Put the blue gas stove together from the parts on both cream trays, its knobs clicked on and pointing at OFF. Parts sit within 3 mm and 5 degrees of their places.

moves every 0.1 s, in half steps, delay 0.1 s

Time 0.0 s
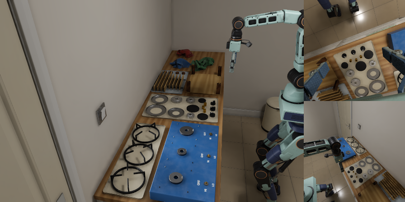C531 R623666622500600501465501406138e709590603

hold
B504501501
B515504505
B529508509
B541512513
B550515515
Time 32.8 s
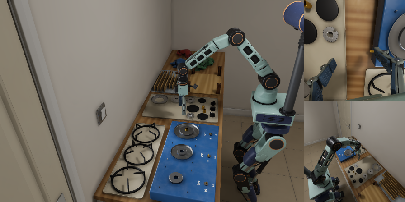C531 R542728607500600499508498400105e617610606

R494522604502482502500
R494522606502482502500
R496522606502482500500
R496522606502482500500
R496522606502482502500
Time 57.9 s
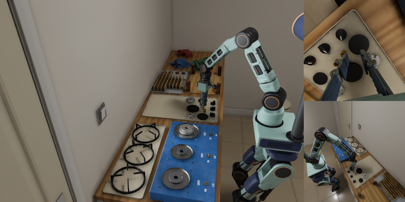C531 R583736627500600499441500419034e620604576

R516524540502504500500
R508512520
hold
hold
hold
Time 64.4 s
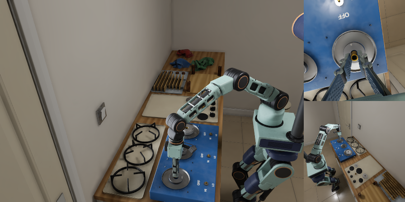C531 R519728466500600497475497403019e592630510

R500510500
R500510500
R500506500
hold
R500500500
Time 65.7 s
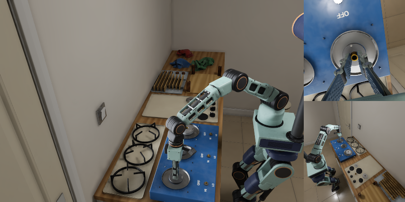C531 R519732466500600497475497403019e591631510

hold
R500498500
hold
hold
hold
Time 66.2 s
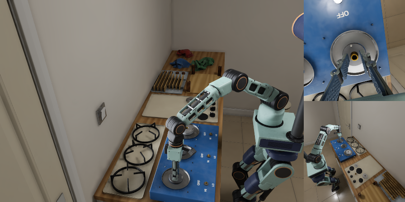C531 R519732466500600497475497403032e591631510

R504478510
R508456524
R520450552500500502503
R530460580502500500500
R534474594
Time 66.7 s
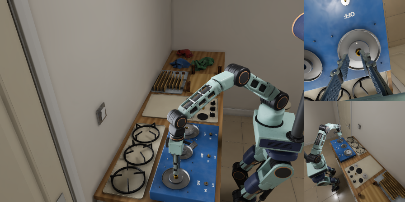C531 R522724474499600497475497403035e597620517

R534486596
R536494598
R538498600
R538500600
R536500600
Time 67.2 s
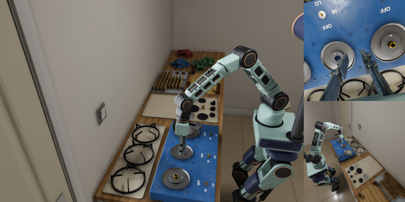C531 R531721498499600497475497403035e605609528

R536500598
R536500598502500500500
R536500598
R536500598
R534500598
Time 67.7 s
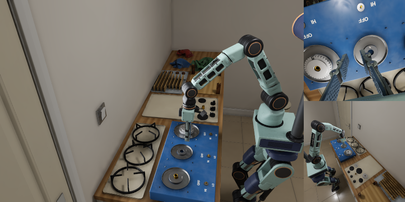C531 R543721529499600497475497403035e617600542

R534500598502500498500
R536500600
R536500598
R538500600
R536500600502502500500
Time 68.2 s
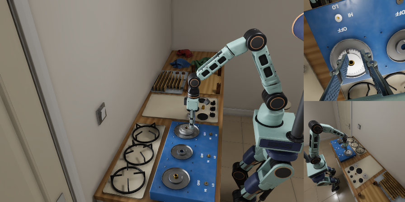C531 R552721554500600498475498403035e622597548

R536500600
R536500598
R536500600
R536502600
R536506600
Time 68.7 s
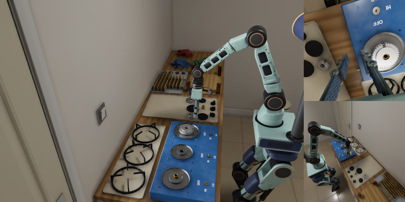C531 R563721584499600498475498403035e627596558

R536510598504500500500
R536514598
R536518596
R534526598
R534532598
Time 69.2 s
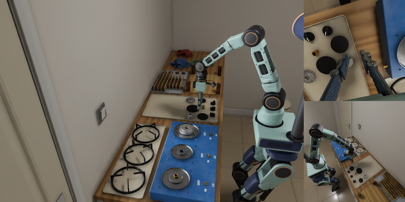C531 R573725611500600499475499403035e625599569

R532534592
R534538592
R532540586
R528540578
R522532560
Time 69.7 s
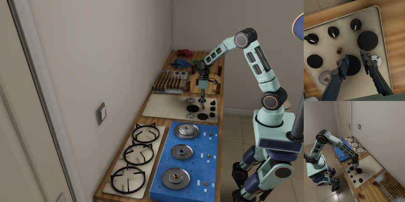C531 R582734634500600499475499403035e622606582

R516524544
R508512522
R502502506
hold
hold
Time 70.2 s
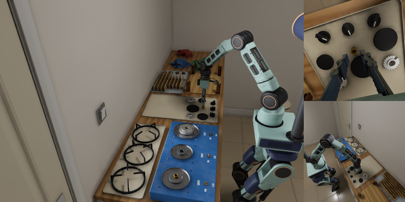C531 R586739644500600499475499403035e621611589

R502516498502500498500
R504532498
R504536500
R502530500
R500524500
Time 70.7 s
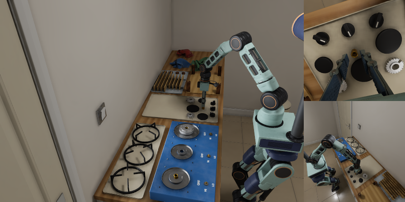C531 R587746644501600500475500403035e619613591

R500516500
R500508500
hold
hold
R500500500500500500465
hold
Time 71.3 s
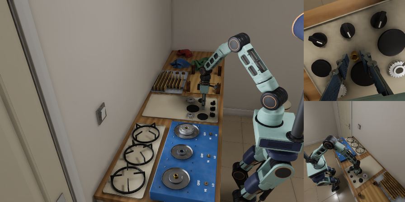C531 R586748644501600500475500403035e618615592

hold
hold
hold
hold
hold
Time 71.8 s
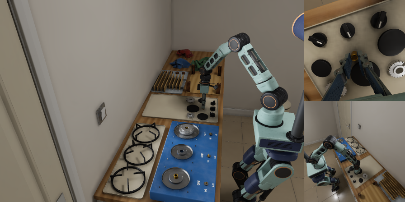C531 R586749644501600500475500403019e618615592

hold
hold
hold
R500480498
R496458492
R488444466
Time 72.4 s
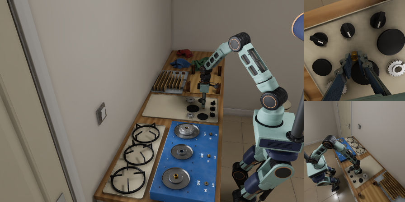C531 R586746644501600500475500403019e619614591

R476442440
R466448420
R462460408
R460472404
R458476402
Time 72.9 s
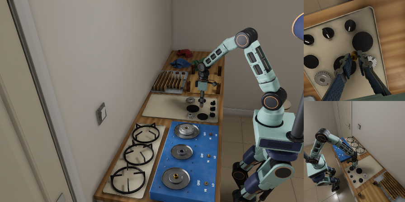C531 R578732625500600501475501403019e622604577

R458478400
R460480398
R460480400
R458480400
R460480404
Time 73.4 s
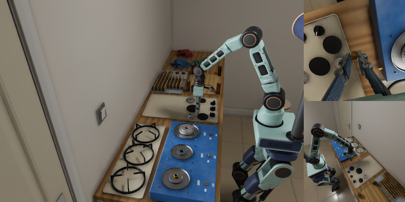C531 R566726597500600501475501403019e623598562

R460480402
R458480402498500500500
R458480400
R458482402
R460484400
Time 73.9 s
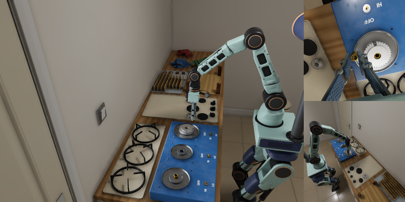C531 R555721569501600501474501403019e623597552

R458490400
R458496398
R458502402498500500500
R458506400e466520462
R458514400
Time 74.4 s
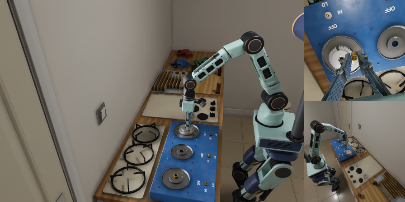C531 R543719542501600500474501403019e617599544

R460520402
R460524406
R464526414
R472522434
R480516452
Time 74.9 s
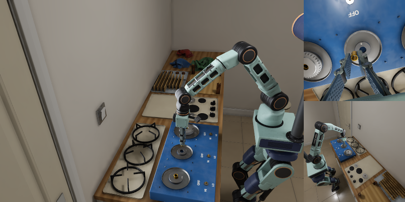C531 R533725516501600501474501403019e606607533

R490508476
hold
R500498500
hold
R500500500
R504502500
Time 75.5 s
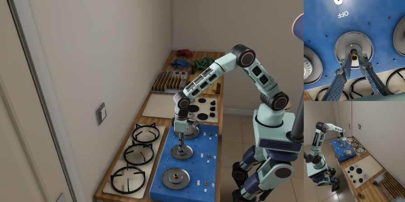C531 R531727511500600500474500403019e603610530

R506506500502500498500
R504506500
R502508500
R502510500
R500510500
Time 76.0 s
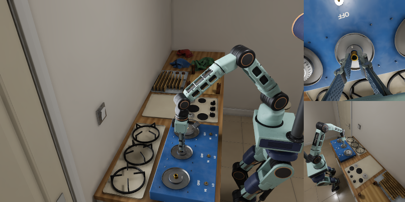C531 R532729512501600501474501403019e603611530

hold
hold
hold
R500500500
hold
R500506500
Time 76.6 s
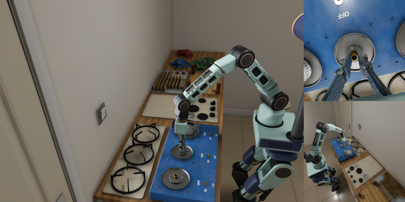C531 R531730511501600501474501403019e602611530

R500510500
R500510500
R500508500
R500506500
R500502500500500500513
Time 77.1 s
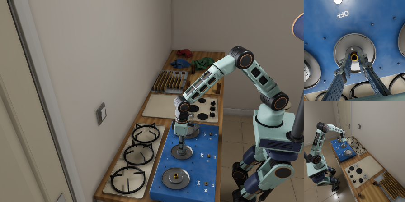C531 R532732511501600501474501403019e601612529

hold
hold
R500498500
hold
hold
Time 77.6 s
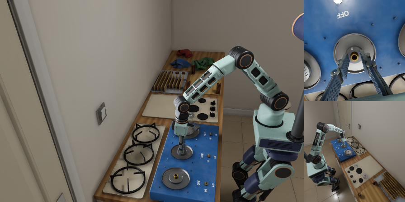C531 R532732512501600501474501403032e601612529

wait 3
R500476508500502500540
R504452518500506500540
R510442546500508502540
R516448574500510500540
R520464594500512498529
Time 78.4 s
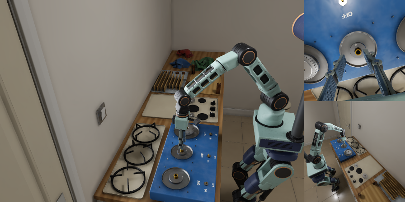C531 R532723516500600501471501404057e606607532

R522482602500512500500
R522496604500510500500
R522502606500512500500
R522504606500512500500
R524506606502512500500
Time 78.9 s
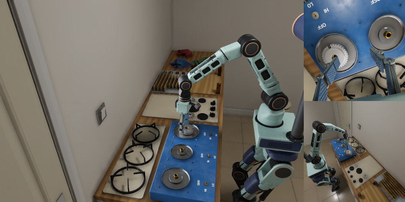C531 R539719547500600500459500409086e614601544

R522506604502512500500
R520506602500510500500
R522506604500510500500
R524506604502512498500
R522504604502512500500
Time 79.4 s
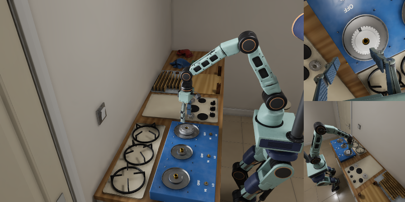C531 R546720576500600500450500414086e615601554

R520504602500512500500
R522504608500512500500
R522506604502510500500
R522506604502512500500
R522506602500512500500
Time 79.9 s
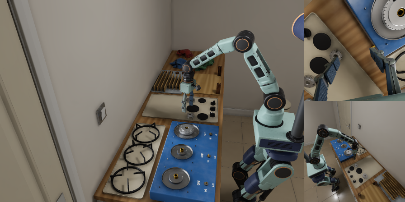C531 R552722605501600500441500420086e613604565

R522508604500510500500
R522510604502510500500
R522516606502512502500
R522522604502512502500
R522528602502512500500
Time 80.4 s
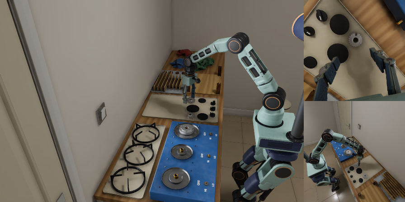C531 R558725634500600500432500427086e610612580

R520532598502512500500
R520536598500512500500
R522542598500512502500
R520544590502510502500
R518542580502510500500
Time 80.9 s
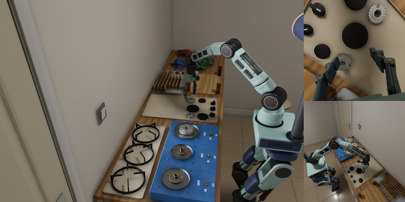C531 R564735661501600499424500435086e608627597

R512536564502508500500
R510528548502506502500
R504512524
hold
hold
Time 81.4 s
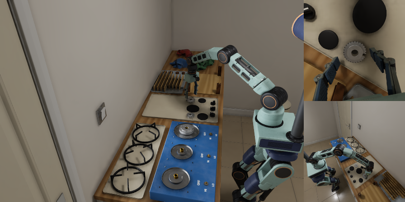C531 R567742674500600499421500439086e608636604

R500500498
R502504500
R500516500
R500532498
R500538498
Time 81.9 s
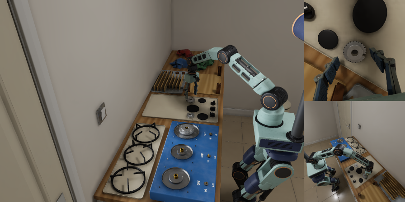C531 R567743674500600500421500439086e607637604

R500536500
R500526500
R500518500
R500508500
hold
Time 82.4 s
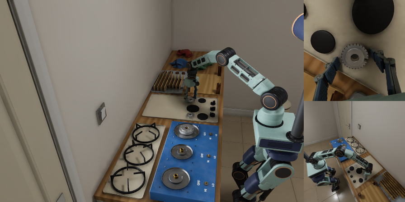C531 R567752674500600500421500439086e606641606

R500500500500500500460
R500500500500500500460
R500500500500500500460
R500500500500500500460
R500500500500500500460
